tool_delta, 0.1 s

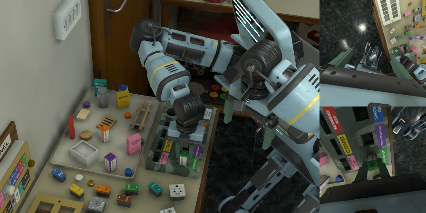R 114 1186 1162, 0 100 0, 98 0 -22, 29. L 234 821 890, -1 100 0, -68 -1 73, 110. Base. Camera 1255, 2 64 76, 100 -3 0

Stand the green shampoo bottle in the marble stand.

R500500511500500500495 L500500500 B500500500
